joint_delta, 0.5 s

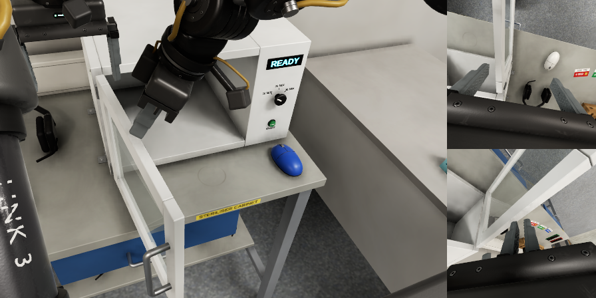R joints 129 -2 -97 91 -55 22 134, 481 142 1110, 21 42 -88, -89 45 0, 11. L joints 137 7 -139 66 -77 59 135, 595 216 1131, 0 0 -100, 0 100 0, 110. Torso joints 635. Camera 72 207 1450, 66 -32 -68, -37 -93 8

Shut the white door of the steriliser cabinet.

R496392473431422565564494 L500495497495499504498500 T499
